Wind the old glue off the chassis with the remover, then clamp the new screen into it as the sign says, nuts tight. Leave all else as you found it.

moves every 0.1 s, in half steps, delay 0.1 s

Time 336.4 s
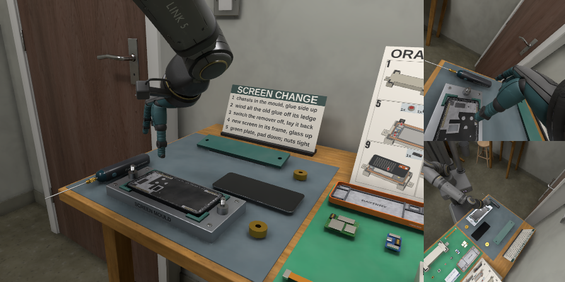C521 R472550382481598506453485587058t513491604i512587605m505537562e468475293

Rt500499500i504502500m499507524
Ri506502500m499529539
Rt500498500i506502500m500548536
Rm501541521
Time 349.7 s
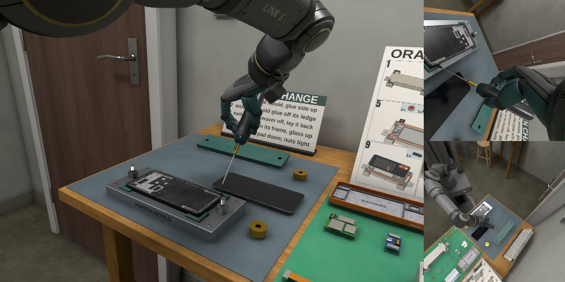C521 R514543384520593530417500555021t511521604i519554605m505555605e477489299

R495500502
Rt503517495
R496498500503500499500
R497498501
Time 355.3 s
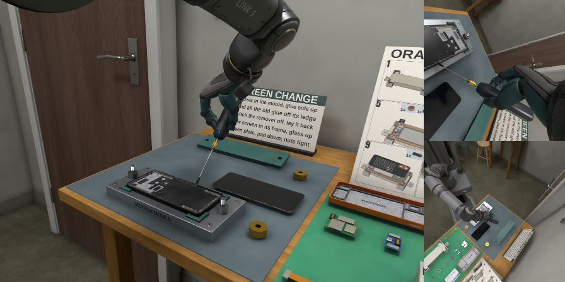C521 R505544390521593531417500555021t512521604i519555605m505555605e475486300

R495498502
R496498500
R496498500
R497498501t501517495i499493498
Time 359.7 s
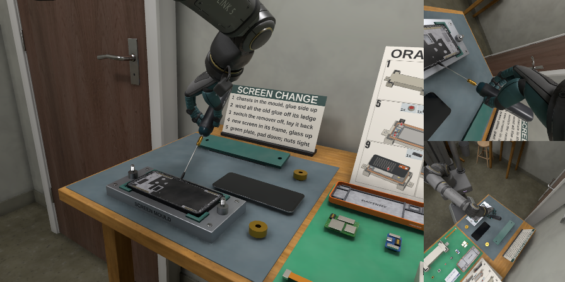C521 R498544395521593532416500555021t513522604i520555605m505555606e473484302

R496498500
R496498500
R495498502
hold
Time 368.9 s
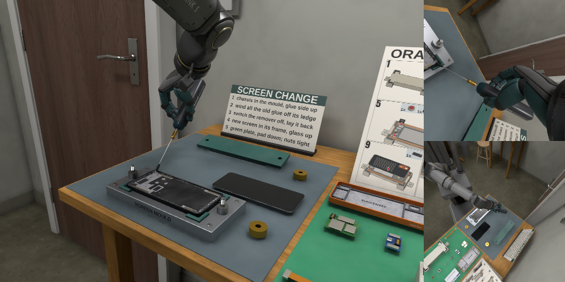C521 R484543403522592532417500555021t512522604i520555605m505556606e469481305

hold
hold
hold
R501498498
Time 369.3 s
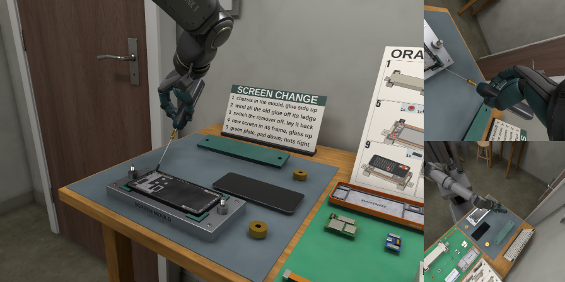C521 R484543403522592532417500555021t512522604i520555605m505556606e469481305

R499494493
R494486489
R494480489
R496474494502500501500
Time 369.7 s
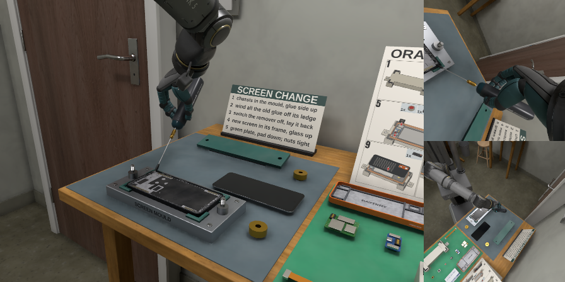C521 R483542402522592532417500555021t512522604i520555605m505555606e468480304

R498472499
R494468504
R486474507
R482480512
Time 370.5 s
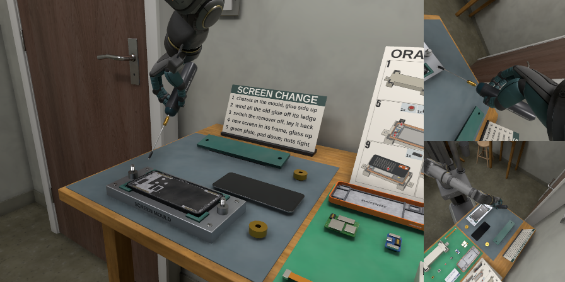C521 R480536404521592533417500555021t512522604i520555605m505555605e466477304

hold
hold
hold
hold
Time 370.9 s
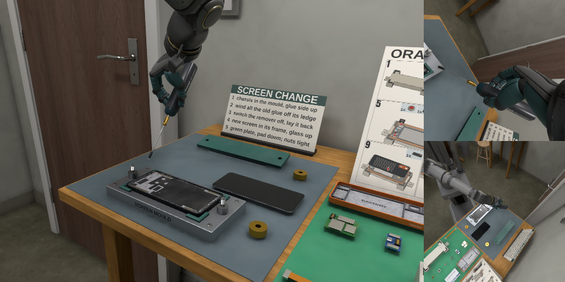C521 R480536404521592533417500555021t512522604i520555605m505555605e466477304

hold
hold
hold
R493498475
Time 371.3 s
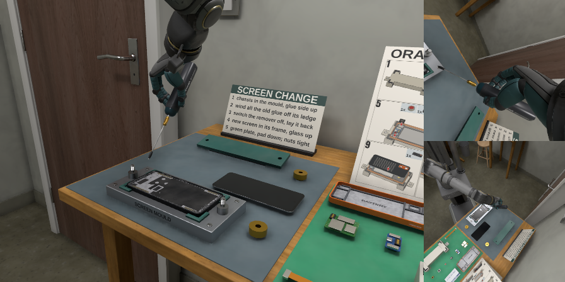C521 R480536404521592533417500555021t512522604i520555605m505555605e466477304

R486500452t501516496i498492498m500491496
R480502426
R477504416
R478504419
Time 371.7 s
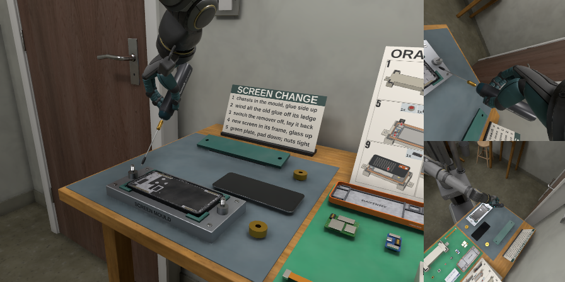C521 R477536396522592533417500555021t512521604i519555605m506555605e465473298

R480504430
R485508450
R489510465
R495508482
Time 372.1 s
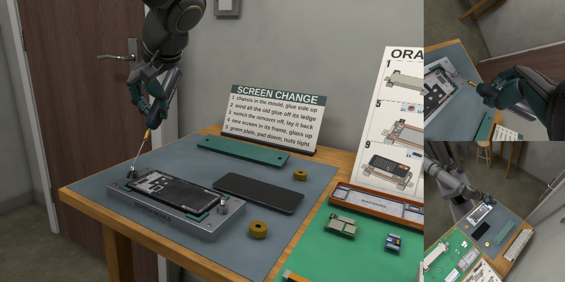C521 R473538384522592533417500555021t512521604i519555605m506555605e461467288

R499504493
R505506504
R510510511
R513512516
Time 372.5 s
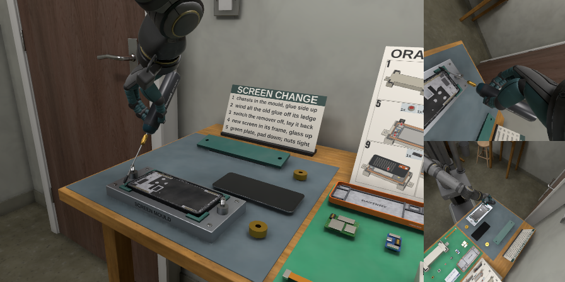C521 R473539383522592533417500555021t512521604i519555605m506555605e460467287

R511512516
R511512516
R510514513
R510512513
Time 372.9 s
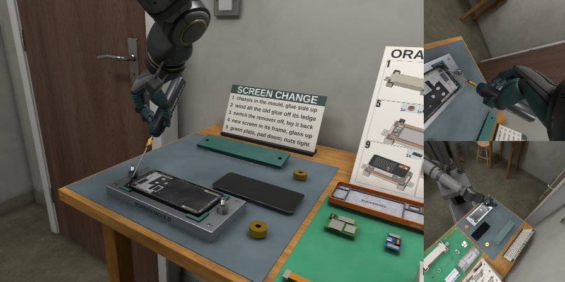C521 R475541386521592533417500555021t512521604i519555605m506555605e463469289

R509512510
Rt500517495i500493498m499492497
R503504503
hold
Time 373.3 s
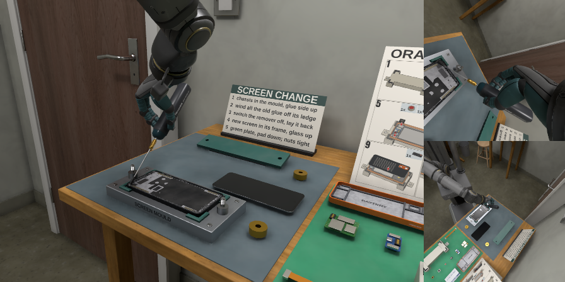C521 R476543388521592533417500555021t512521604i519555605m506555605e465471291

hold
R501498498
hold
hold
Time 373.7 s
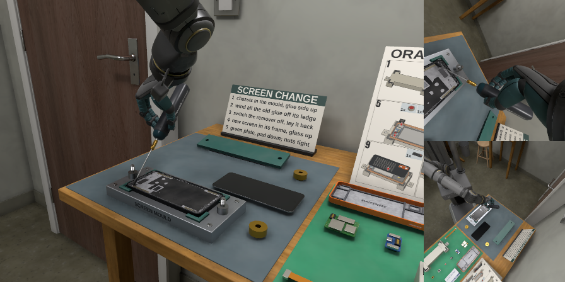C521 R476544388521592533417500555021t511521604i520554605m505555605e465472292

R498498499
R495498502
hold
R495500502
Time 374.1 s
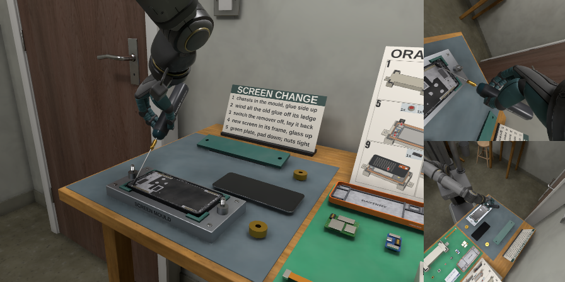C521 R476543388521592533417500555021t511521604i520554605m505555605e465471292

R497500503t503517495
R495498502
R497498503
R497498501
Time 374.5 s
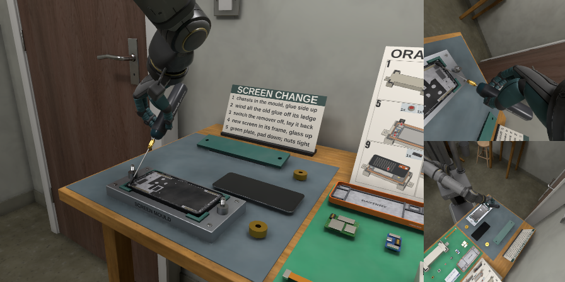C521 R475544389521592533417500555021t511521604i520555605m505555605e465471292

hold
hold
hold
hold
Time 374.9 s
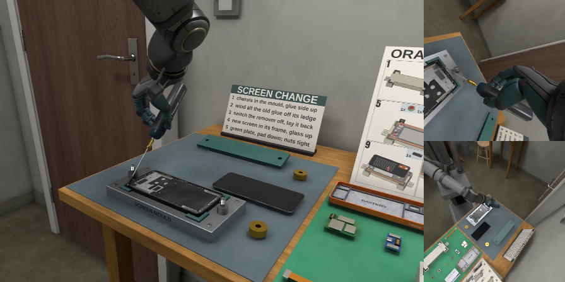C521 R475544389521592533417500555021t512522604i520555605m505555605e465471292

hold
R503498497
hold
R506498496
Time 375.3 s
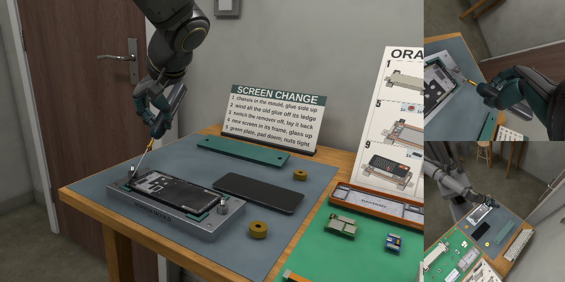C521 R475544389521592533417500555021t512522604i520555605m505555605e465471292

R506498496
R506500496
R504500495
R504500495
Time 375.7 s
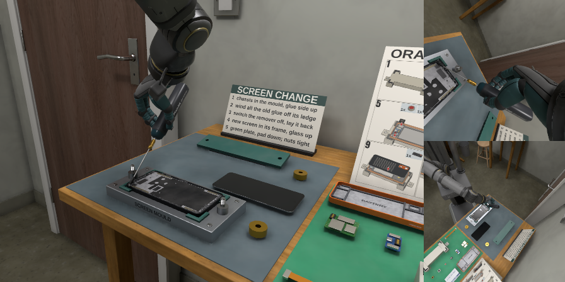C521 R476544388521592533417500555021t512522604i520555605m505555605e465471292

R504498495
R504498495
R504498495
R506500496
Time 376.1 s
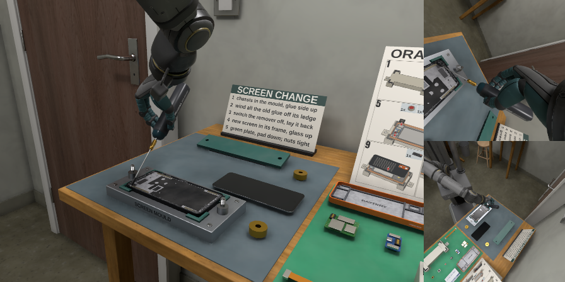C521 R476543388521592533417500555021t512522604i520555605m505555605e465471291

R506500496
R506500496
R504498495
R504498495
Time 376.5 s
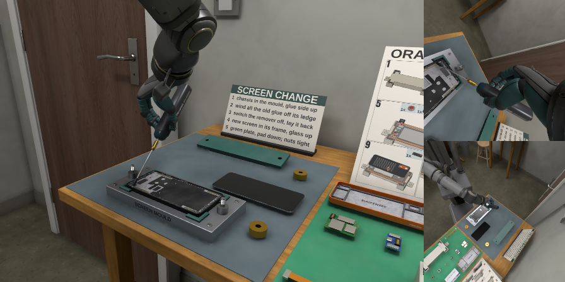C521 R477544387521592533417500555021t512522604i520555605m505555605e465472291

hold
R503500497
R506500496
hold
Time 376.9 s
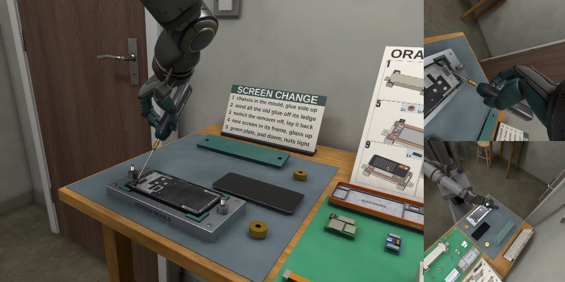C521 R478544387521592533417500555021t512522604i520555605m505555605e465472291

R506498496
R504498495
R506498496
R506500496
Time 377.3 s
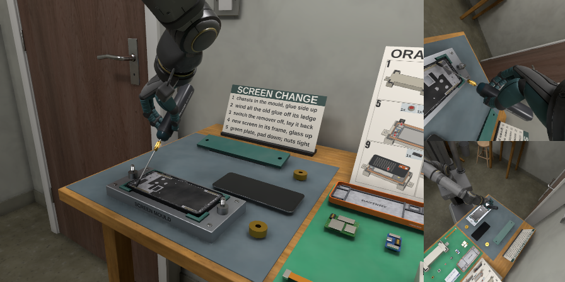C521 R478543386521592533417500555021t512522604i520555605m505555605e465472291

R506500496t503517495
hold
R504498495
R504498495
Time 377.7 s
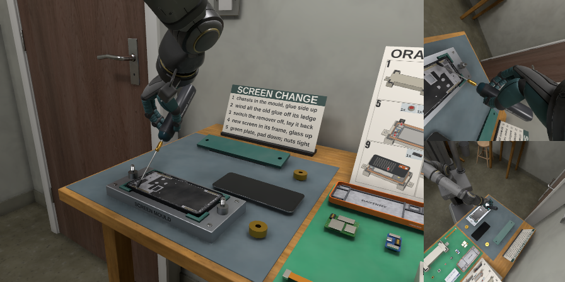C521 R479544386521592533417500555021t512522604i520555605m505555605e466472290

R504498495
R504500495
R504500495
R506500496
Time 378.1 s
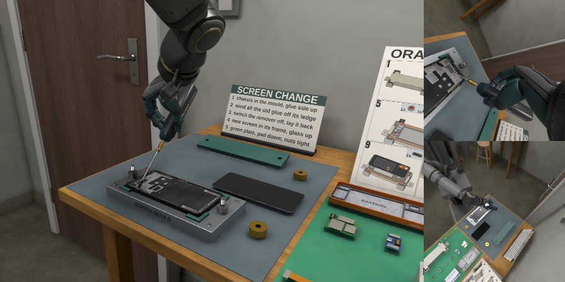C521 R480543385521592533417500555021t512522604i520555605m505555605e466472290

hold
hold
hold
hold
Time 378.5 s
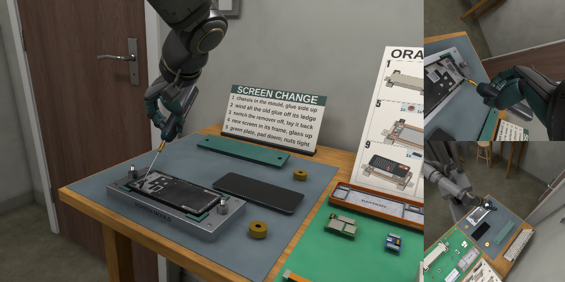C521 R481544385521592533417500555021t512522604i520555605m505555605e466472290

hold
hold
hold
hold
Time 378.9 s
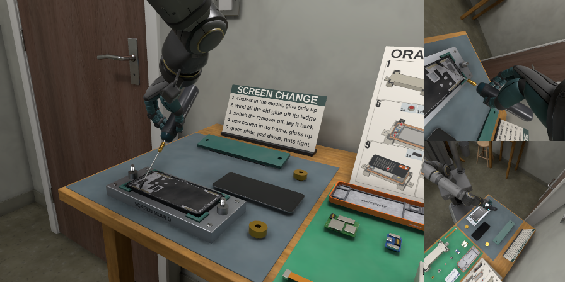C521 R481544385521592533417500555021t512522604i520555605m505555605e466472290

R503498497
hold
R504498495
R504500495501500498500
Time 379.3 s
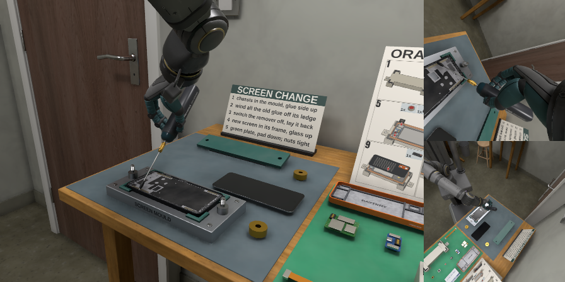C521 R481543385521592533417500555021t512522604i520555605m505555605e466472290

R506500496
R506500496
hold
R504498495
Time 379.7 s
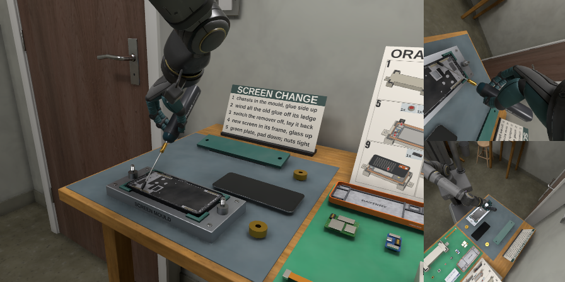C521 R482544384522592533417500555021t512522604i520555605m505555605e466472289

R504498495
R506498496
R506500496
R506500496
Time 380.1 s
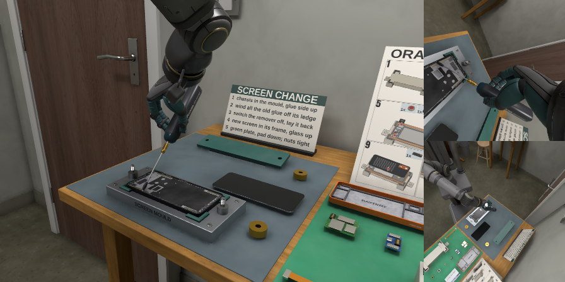C521 R482543384522592533417500555021t512522604i520555605m505555605e466472289

hold
R504498495
R504498495
R506498496
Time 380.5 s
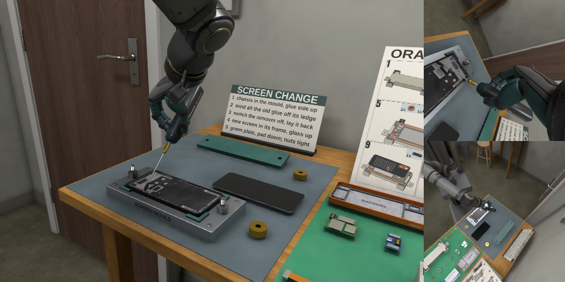C521 R483543383522592533417500555021t512522604i520555605m505555605e466472289

R506500496
hold
R504500495
R504498495
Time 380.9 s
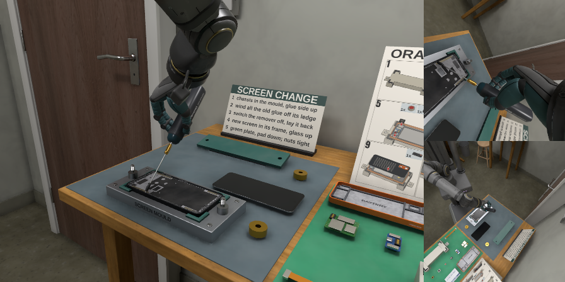C521 R484544383522592533417500555021t512522604i520555605m505555605e467472288

R504498495
R504498495
R503500497
R506500496
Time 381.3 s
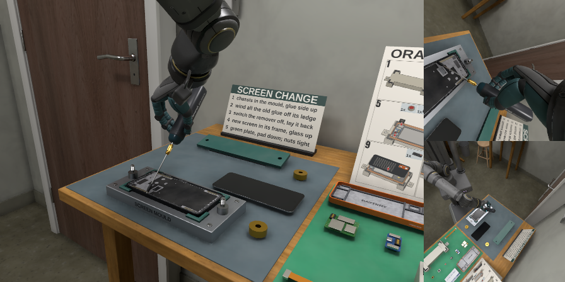C521 R485543382522592533417500555021t512522604i520555605m505555605e467472288

hold
R506498496
R504498495
R506498496
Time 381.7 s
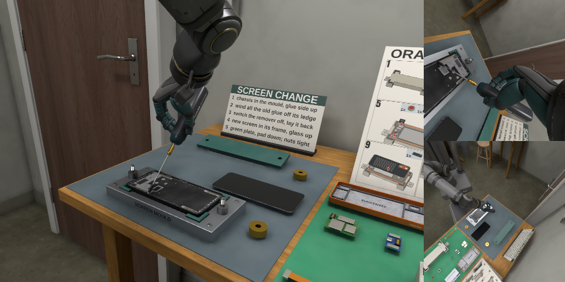C521 R485543382522592533417500555021t512522604i520555605m505555605e467473288

hold
R506500496
hold
R506500496
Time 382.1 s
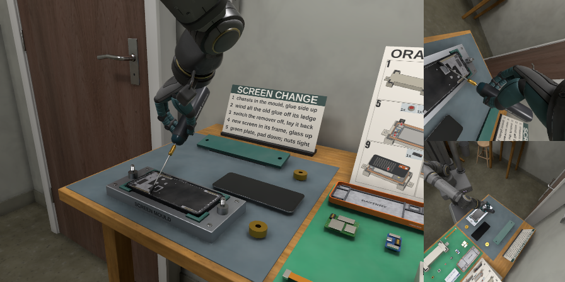C521 R486543381522592533417500555021t512522604i520555605m505555605e467473288

R504500495
R504500495
R504498495
R504498495
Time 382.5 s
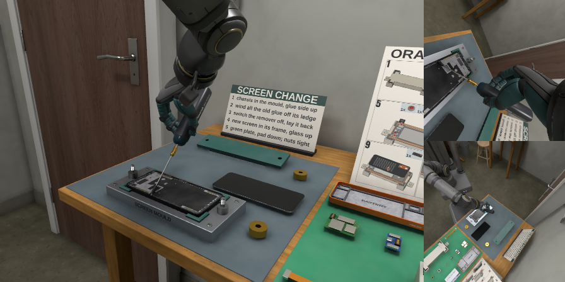C521 R487544381522592533417500555021t512522604i520555605m505555605e467473287

R506498496
hold
R505500498
R503500497
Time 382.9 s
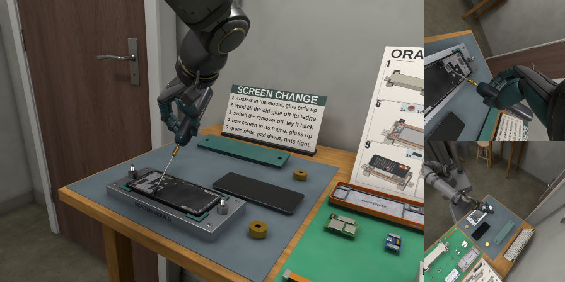C521 R488543380522592533417500555021t512522604i520555605m505555605e467473287

R504500495
R504498495
R504498495
hold
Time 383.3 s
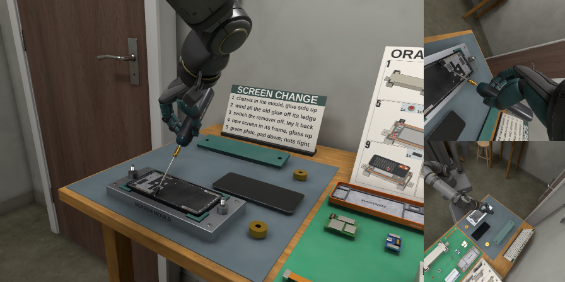C521 R488543380522592533417500555021t512522604i520555605m505555605e468473287

hold
hold
hold
hold
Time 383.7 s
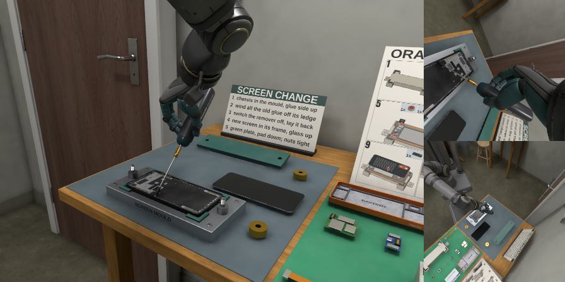C521 R489543380522592533417500555021t512522604i520555605m505555605e468473287

hold
R503500499
R505500498
R506500496
